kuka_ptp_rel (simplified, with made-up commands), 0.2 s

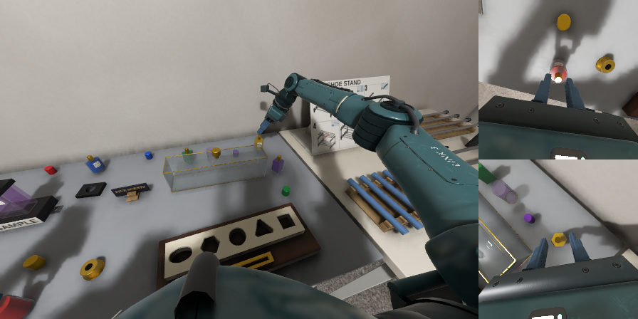R joints 90 26 -91 38 113 -70 -52, 685 -219 113, 25 41 -88, 87 -50 1, 42. L joints 112 114 -106 136 -93 99 -147, 235 423 90, 0 0 -100, 18 -98 0, 28. Torso joints 411. Base. Camera 112 -15 459, 74 -14 -66, -18 -98 0

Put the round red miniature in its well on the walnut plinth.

R: PTP_REL {A1 0.01, A2 0.05, A3 -0.01, A4 0.11, A5 -0.01, A6 0.02, A7 0.06}
L: PTP_REL {A1 -0.80, A2 0.11, A3 -1.02, A4 -0.06, A5 -1.08, A6 -1.44, A7 -0.17}
